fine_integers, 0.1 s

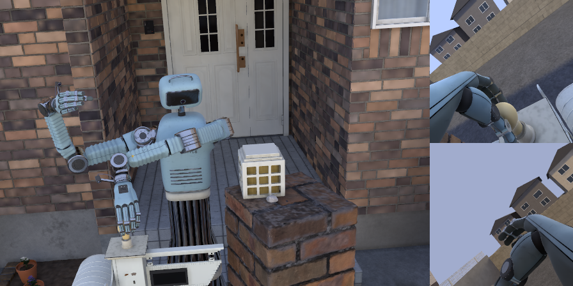R 369 -341 1737, -2 100 -3, 95 3 32, 108, tips 16 23 126, 25 155 127, 7 155 127, -11 156 122, -28 156 103. L 579 -219 1295, 1 0 -100, -98 -21 -1, 61, tips 16 -51 128, 25 -128 128, 7 -128 127, -12 -129 123, -28 -131 107. Camera 2030 88 2122, -94 3 -34, 5 100 -6
36869,-34062,173746,-10375,-14726,-14133,10800,1609,2281,12634,2491,15523,12732,654,15511,12730,-1140,15583,12246,-2800,15588,10297,57897,-21909,129505,-24357,19770,-85,6060,1648,-5114,12777,2488,-12836,12755,686,-12812,12693,-1184,-12917,12271,-2785,-13106,10660

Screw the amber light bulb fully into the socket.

36840,-34166,173730,-10375,-14725,-14140,10800,1608,2282,12634,2493,15526,12730,655,15507,12731,-1141,15580,12247,-2802,15590,10296,57851,-21976,129468,-24340,19785,-43,5786,1648,-5314,12777,2488,-12636,12755,686,-12512,12693,-1184,-12717,12271,-2785,-12906,10660
